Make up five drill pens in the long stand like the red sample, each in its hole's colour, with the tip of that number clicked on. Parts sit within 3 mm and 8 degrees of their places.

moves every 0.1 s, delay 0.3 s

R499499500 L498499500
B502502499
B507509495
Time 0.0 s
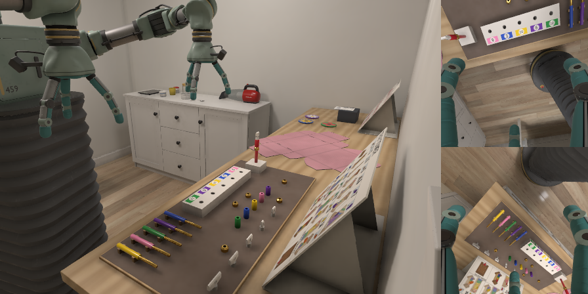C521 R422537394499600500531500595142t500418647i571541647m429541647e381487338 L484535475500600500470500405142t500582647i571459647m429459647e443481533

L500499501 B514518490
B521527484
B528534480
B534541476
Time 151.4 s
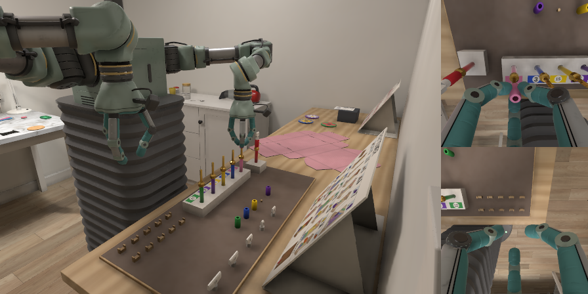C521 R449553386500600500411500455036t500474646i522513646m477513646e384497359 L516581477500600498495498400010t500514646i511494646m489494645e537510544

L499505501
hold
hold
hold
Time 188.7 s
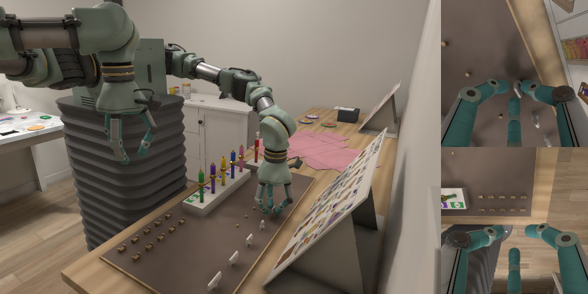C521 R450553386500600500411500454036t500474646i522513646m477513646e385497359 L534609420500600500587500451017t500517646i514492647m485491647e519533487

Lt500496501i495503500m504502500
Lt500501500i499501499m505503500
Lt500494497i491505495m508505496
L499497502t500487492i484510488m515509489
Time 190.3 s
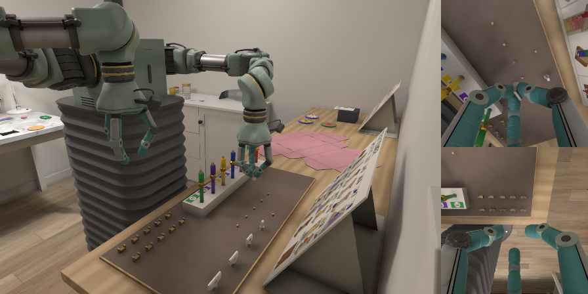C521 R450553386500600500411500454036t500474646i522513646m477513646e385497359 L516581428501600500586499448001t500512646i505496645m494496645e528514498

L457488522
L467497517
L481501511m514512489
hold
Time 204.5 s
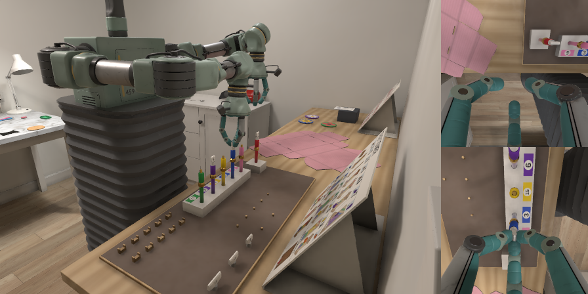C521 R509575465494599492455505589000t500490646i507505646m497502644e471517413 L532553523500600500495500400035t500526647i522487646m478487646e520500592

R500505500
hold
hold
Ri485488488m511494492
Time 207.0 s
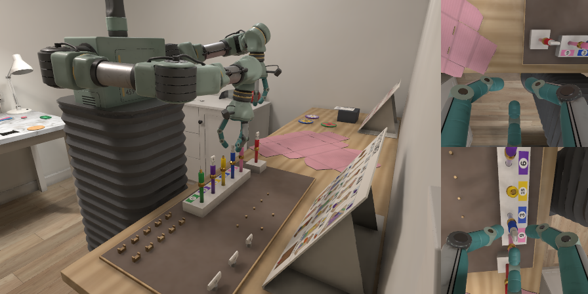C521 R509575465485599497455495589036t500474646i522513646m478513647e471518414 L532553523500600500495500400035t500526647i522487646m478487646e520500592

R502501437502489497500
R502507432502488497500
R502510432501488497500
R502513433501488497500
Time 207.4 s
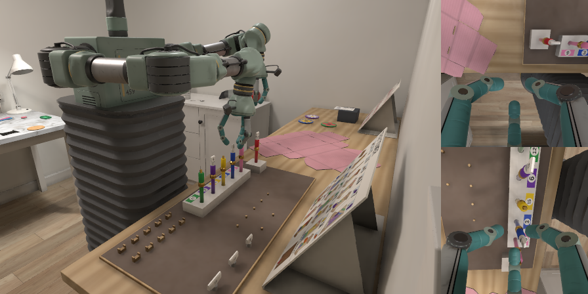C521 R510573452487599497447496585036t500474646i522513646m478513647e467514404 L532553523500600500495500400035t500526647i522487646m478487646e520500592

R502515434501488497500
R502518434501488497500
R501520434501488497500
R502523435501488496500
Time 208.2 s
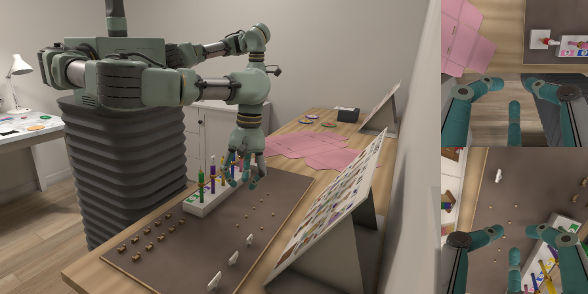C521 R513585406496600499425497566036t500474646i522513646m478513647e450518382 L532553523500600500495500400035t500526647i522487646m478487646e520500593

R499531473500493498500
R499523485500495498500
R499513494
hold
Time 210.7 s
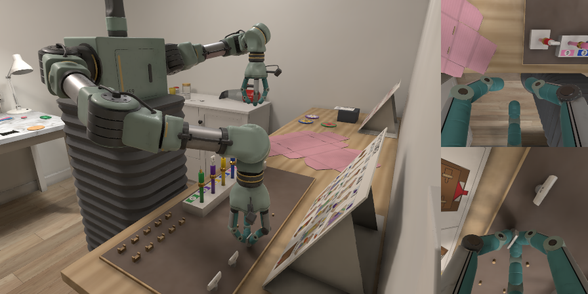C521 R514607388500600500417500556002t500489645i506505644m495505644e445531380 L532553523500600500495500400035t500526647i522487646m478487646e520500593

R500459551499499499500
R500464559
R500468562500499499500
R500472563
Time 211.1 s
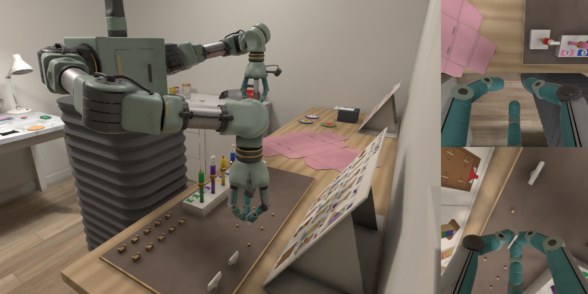C521 R515591400501600499417502556002t500489646i506505644m495505645e446523380 L532553523500600500495500400035t500526647i522487646m478487646e520500593

R499475564500500499500
R499477565500500499500
R500478566499499499500
R500480566499499499500
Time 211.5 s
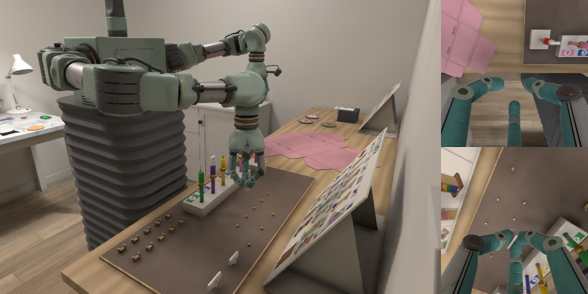C521 R515582419502600498417503555002t500489646i506505644m495505645e453517386 L532553523500600500495500400035t500526647i522487646m478487646e520500593

R500481567
R499484567500500499500e527498540
R500485567500499498500
R500488565
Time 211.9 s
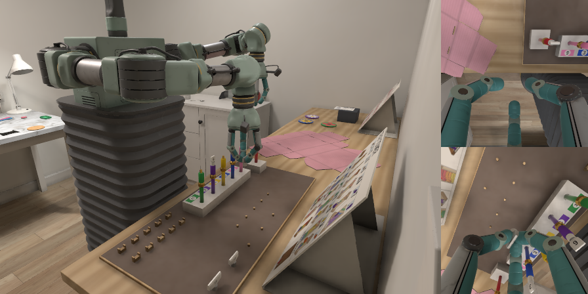C521 R515575442504600497416505555002t500489646i506505644m495505645e462513397 L532553523500600500495500400035t500526647i522487646m478487646e520500593

R499492561
R499497551500500499500
R499501538
R499502521500500499500
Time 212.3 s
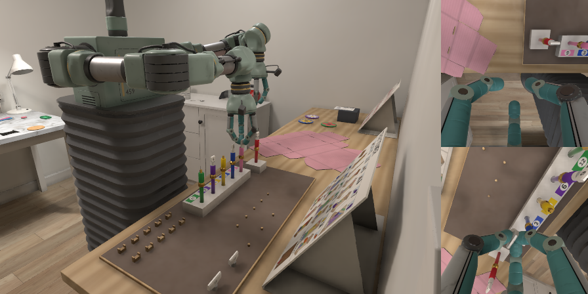C521 R515571465505600496416506554002t500489646i506505644m495505645e471512412 L532553523500600500495500400035t500526647i522487646m478487646e520500592

R498501509
hold
hold
hold
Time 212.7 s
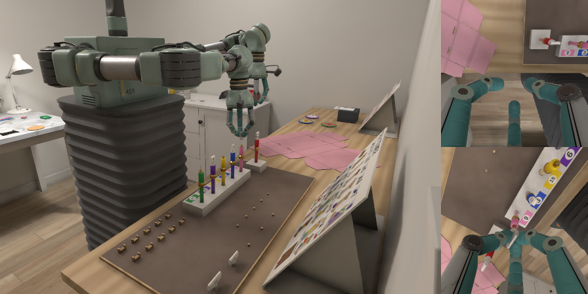C521 R515571477506600496416507554002t500489646i506505644m495505645e474513420 L532553524500600500495500400035t500526647i522487646m478487646e520500592

R499505499501500500500
R499510498502499500500
R499512498
R499509498
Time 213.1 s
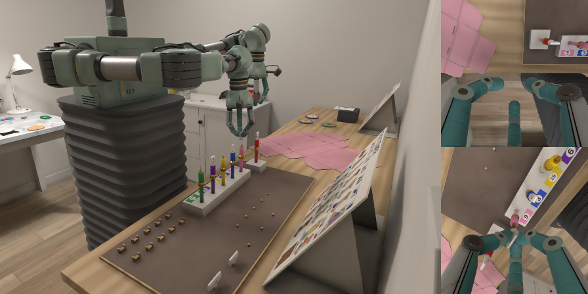C521 R515572478506600496416507554002t500489646i506505644m495505645e474513420 L532553523500600500495500400035t500526647i522487646m478487646e520500592

R499506499501500500500
R499506500
R498508500
R498510500
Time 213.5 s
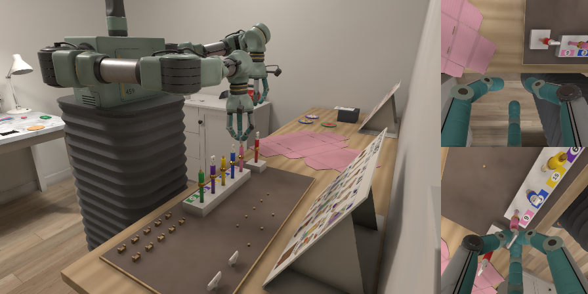C521 R516575477506600498415506553002t500489646i506505644m495505645e473516419 L532553523500600500495500400035t500526647i522487646m478487646e520500592

R498513500
R498516499
R498515499
hold
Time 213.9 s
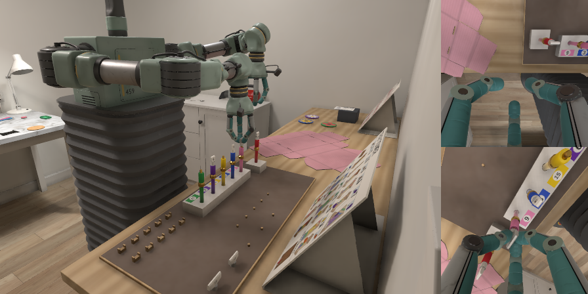C521 R516577477506600499416506553002t500489646i506505644m495505644e473518419 L532553523500600500495500400035t500526647i522487646m478487646e520500592

R498506499
R498501499
R498496499
R498492499
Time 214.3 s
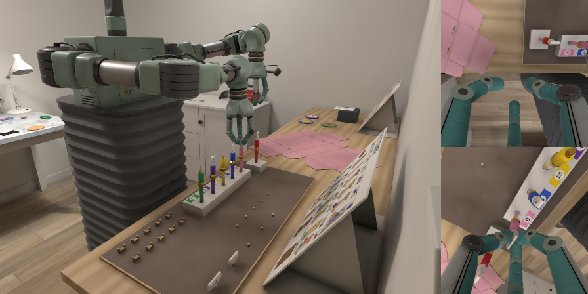C521 R516579477507600499416506553001t500489646i506505644m495505644e473519419 L532553523500600500495500400035t500526647i522487646m478487646e520500592

R498490499
R498489500
hold
hold
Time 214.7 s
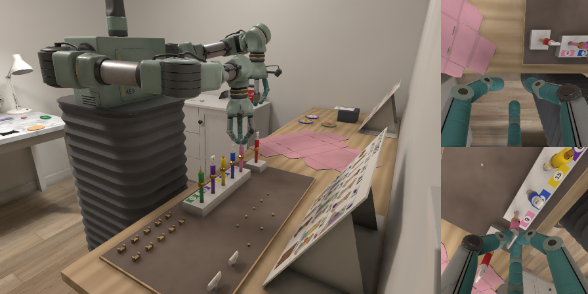C521 R516577477506600499416505553002t500489646i506505644m495505645e473517419 L532553523500600500495500400035t500526647i522487646m478487646e520500592

hold
hold
R498503499
R497506500
R497507500
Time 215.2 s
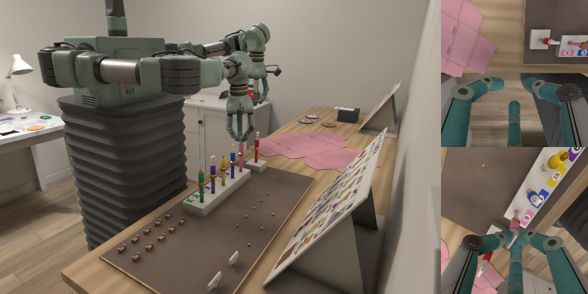C521 R516576477506600499416506553002t500489646i506505644m495505645e473516419 L532553523500600500495500400035t500526647i522487646m478487646e520500592

R498505500
hold
hold
hold
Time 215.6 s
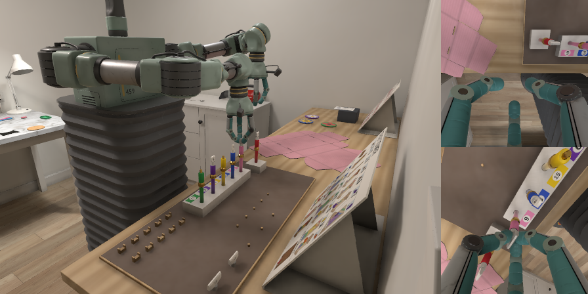C521 R515578477506600499416505553002t500489646i506505644m495505645e473518419 L532553523500600500495500400035t500526647i522487646m478487646e520500592

Rt500515492i485490489m516488488
Rt500505498i495496497m506496497
Rt500499500i501500500m499500500
Rt500498500i502501500m498501500
Rt500497500i503501500m497501500
Rt500497500i503502500m496502500
Rt500487500i511506501m485507501
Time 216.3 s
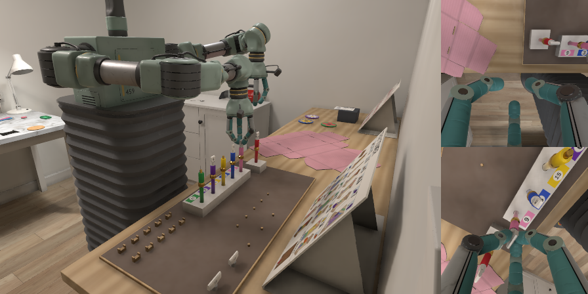C521 R515578477506600499416506553005t500487646i508506645m494506645e473518419 L532553523500600500495500400035t500526647i522487646m478487646e520500592

Rt500489500i512506502
Rt500492500
Ri506502501m494502501
hold
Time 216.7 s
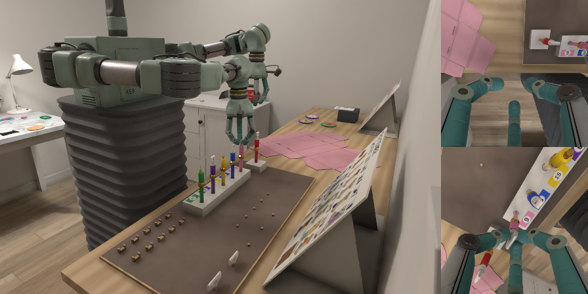C521 R516578477506600499416505553020t500479647i514509645m486510645e473518419 L532553523500600500495500400035t500526647i522487646m478487646e520500592

hold
R498497499
R498488499
R498479497
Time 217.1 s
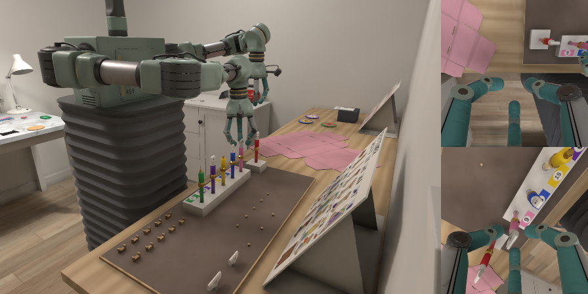C521 R515578477506600499416505553035t500474647i522512646m478513647e473518419 L532553523500600500495500400035t500526647i522487646m478487646e520500592

R497474484
R495476468
R493483451
R492491441500500501500e478497456
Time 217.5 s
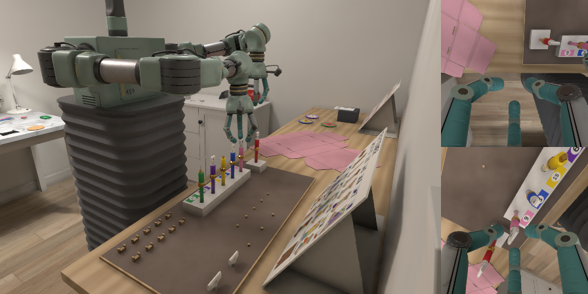C521 R515572475506600498416506553035t500474647i522512646m478513647e473514418 L532553524500600500495500400035t500526647i522487646m478487646e520500592

R491499436
R491504435
R491507435500500501500
R491509436
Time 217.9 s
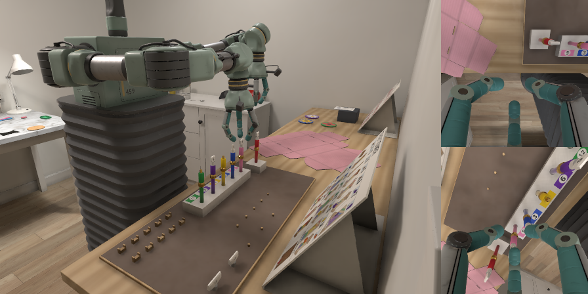C521 R513570455505600499416505553035t500474647i522512646m478513647e466512403 L532553523500600500495500400035t500526647i522487646m478487646e520500592

R491510436500500501500
R491512436500500501500
R491513436500501502500
R492515437
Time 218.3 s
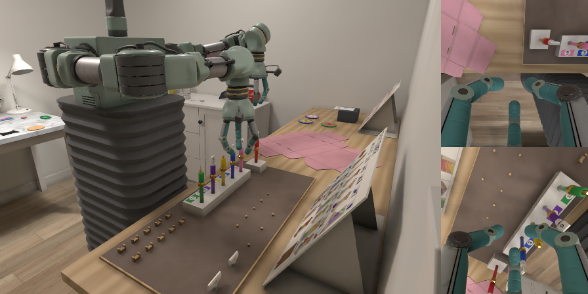C521 R511573432504600499415504553035t500474647i522512646m478513647e456513389 L532553523500600500495500400035t500526647i522487646m478487646e520500593

R492516438
R492517438500500501500
R491519438
R491520439
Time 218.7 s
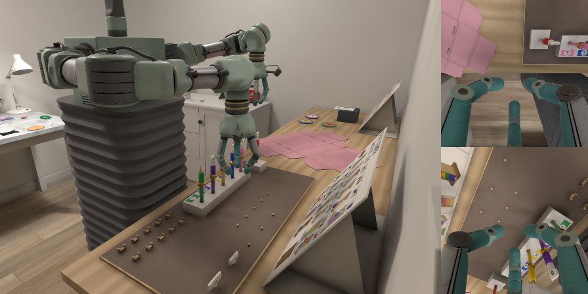C521 R509578413502600500416502554035t500474647i522512646m478513647e446515379 L532553523500600500495500400035t500526647i522487646m478487646e520500593

R491523440500500501500
R492526442
R493528447
R493530454
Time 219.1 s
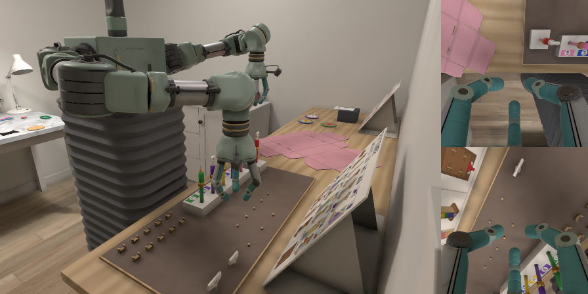C521 R507585392501600500416501554035t500474647i522512646m478513647e438518373 L532553523500600500495500400035t500526647i522487646m478487646e520500593

R494529467499500500500
R496525480
R498516491
hold
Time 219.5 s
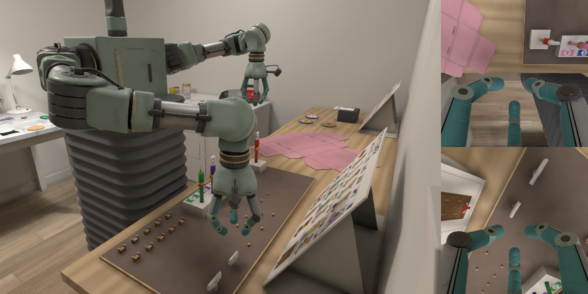C521 R505596375500600500416500554035t500474647i522512646m478513647e435524372 L532553523500600500495500400035t500526647i522487646m478487646e520500593

R498500500500500500500
hold
R498498500
hold
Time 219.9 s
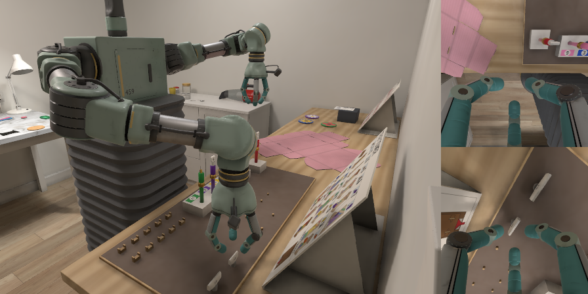C521 R505600373500600500416500554035t500474647i522512646m478513647e435526372 L532553523500600500495500400035t500526647i522487646m478487646e520500593

R499501500t500504500i497498500m503498500
R499510500500501500500t500505500i496498500m504497500
R498519499t500505500m504497500
R498523498t500505500i496498500m504497500
R498520499t500505500i496498500m505498500
R499512500t500505500i496498500m505498500
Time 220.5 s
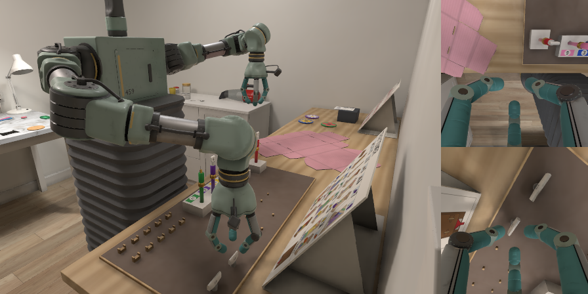C521 R505602373500600500416500554029t500478647i519511646m480511647e435528373 L532553523500600500495500400035t500526647i522487646m478487646e520500593

R499506501500500500500t500505500i496498500m505498500
Rt500505500i496498500m505497500
Rt500505500i496498500m505497500
Rt500505500i496497500m505497500
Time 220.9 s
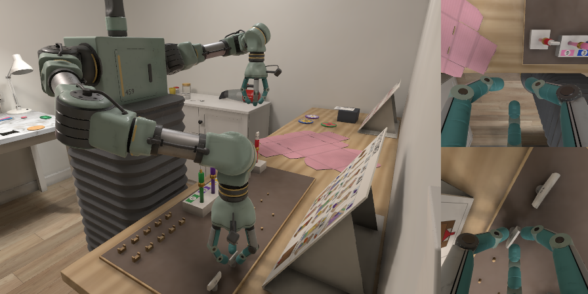C521 R504608372500600500416500554018t500484647i515509646m485509647e436531374 L532553523500600500495500400035t500526647i522487646m478487646e520500593

Rt500500499i496497500m501499500
Rt500499499i495497499
Ri495496499
Rt500504499i496497498m506496497
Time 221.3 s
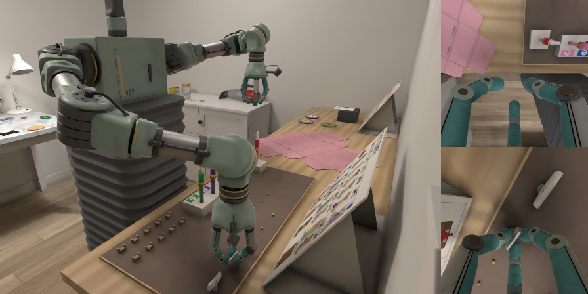C521 R505609373500600500416500555010t500488647i512507647m490507648e436531374 L532553523500600500495500400035t500526647i522487646m478487646e520500593

R498497500t500513494i488492492m516490490
R498488500t500520489i480487484m524485483
R498477501t500522487i478486482m522485482
R496464508t500522487i478486482m522486482
